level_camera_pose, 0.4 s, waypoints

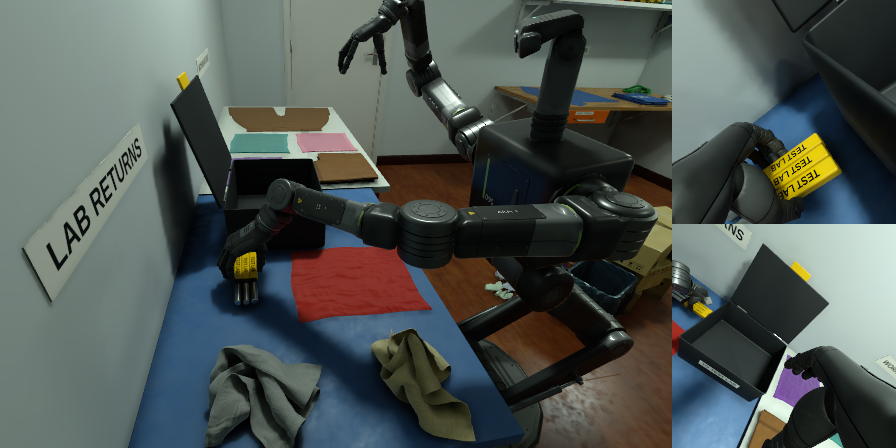R 86 150 1052, 0 100 0, -98 0 -19, 96, tips 15 -12 123, 21 106 124, 4 106 125, -13 107 122, -28 104 102. L -187 547 647, 0 100 0, 98 0 21, 48, tips 15 -18 124, 21 -80 125, 4 -81 125, -13 -81 121, -28 -77 110. Base. Camera 577, 3 53 84, 100 -5 0
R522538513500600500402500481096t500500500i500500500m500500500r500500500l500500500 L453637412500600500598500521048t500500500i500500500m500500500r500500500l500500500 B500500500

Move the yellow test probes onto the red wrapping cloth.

L465625407500600500598500519033t502470492i500519497m500509498r500503500
